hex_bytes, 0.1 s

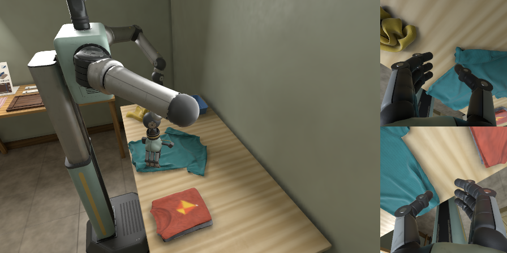R -164 749 789, 0 100 0, -20 0 -98, 44, tips 0 -32 145, 23 30 147, 0 30 147, -23 30 147. L -195 750 1281, 1 100 0, 89 -1 -46, 44, tips 0 32 145, 23 -30 147, 0 -30 146, -23 -30 146. Base. Camera 897, 0 57 82, 100 0 0

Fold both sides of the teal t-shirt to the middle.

81B8147FE7FC7FF7E8A5880080080080080080080080080080080080082D8187FD7FE80C81DA51800800800800800800800800800800800800800800800
